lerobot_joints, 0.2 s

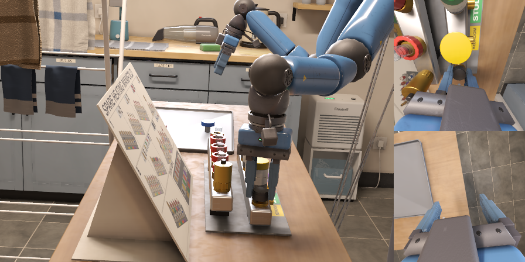R joints 17 12 119 6 -111 -13, 518 -323 993, 34 0 -94, 0 -100 0, 94. L joints 52 47 50 0 -97 -155, 453 698 932, 0 0 -100, -98 22 0, 30. Torso joints 707. Base. Camera 577 1770 1338, 0 -96 -27, -100 -2 5
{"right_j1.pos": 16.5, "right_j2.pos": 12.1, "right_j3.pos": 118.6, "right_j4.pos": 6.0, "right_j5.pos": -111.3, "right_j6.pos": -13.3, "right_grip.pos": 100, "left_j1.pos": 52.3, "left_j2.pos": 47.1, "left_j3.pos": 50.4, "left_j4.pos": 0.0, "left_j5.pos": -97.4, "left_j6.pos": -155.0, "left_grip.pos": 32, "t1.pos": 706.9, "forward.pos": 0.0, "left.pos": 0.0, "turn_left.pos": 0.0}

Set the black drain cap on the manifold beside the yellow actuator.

{"right_j1.pos": 16.5, "right_j2.pos": 12.1, "right_j3.pos": 118.6, "right_j4.pos": 6.0, "right_j5.pos": -111.3, "right_j6.pos": -13.3, "right_grip.pos": 100, "left_j1.pos": 52.1, "left_j2.pos": 47.5, "left_j3.pos": 49.4, "left_j4.pos": -0.4, "left_j5.pos": -97.3, "left_j6.pos": -154.9, "left_grip.pos": 48, "t1.pos": 706.9, "forward.pos": 0.0, "left.pos": 0.1, "turn_left.pos": 0.0}
